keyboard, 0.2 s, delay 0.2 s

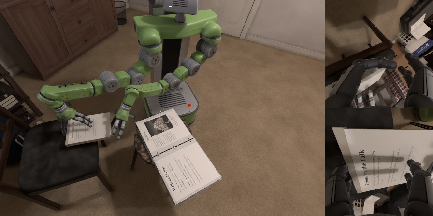R -456 868 539, 27 96 -12, 94 -23 26, 126, tips 18 -75 146, 18 74 147, -18 74 147, -18 -75 146. L -247 888 528, -41 69 -60, 29 -53 -80, 32, tips 18 69 147, 18 21 107, -18 -64 146, -18 58 147. Camera 1406, 3 78 63, 100 -4 0

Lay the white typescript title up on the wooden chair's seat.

R> a12 f5 w4 x9 ring 0 1 1 L> a13 f7 w3
